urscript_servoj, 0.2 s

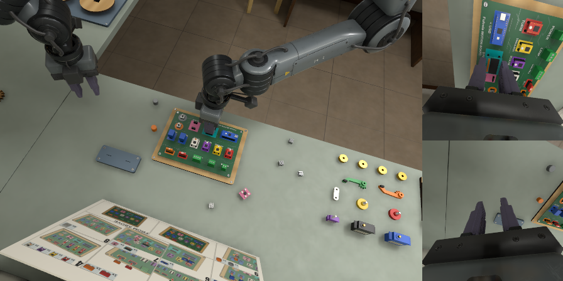R joints 6 59 -39 115 -73 -41 91, 274 -320 132, 0 0 -100, -50 86 0, 31. L joints -7 12 -51 97 -16 -84 -21, 219 1 51, 0 0 -100, 100 0 0, 27. Torso joints 625. Base. Camera 595 62 703, -45 -6 -89, -29 95 8
servoj([0.0971, 1.0372, -0.6872, 2.0006, -1.2821, -0.7165, 1.5839]) # right
rq_move(171) # right
servoj([-0.1203, 0.2062, -0.8966, 1.6980, -0.2830, -1.4584, -0.3728]) # left
rq_move(182) # left
set_torso([0.625])
set_base([0.000, 0.000, 0.0000])

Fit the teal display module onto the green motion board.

servoj([-0.1181, 0.2064, -0.8987, 1.6925, -0.2827, -1.4543, -0.3730]) # left
rq_move(255) # left
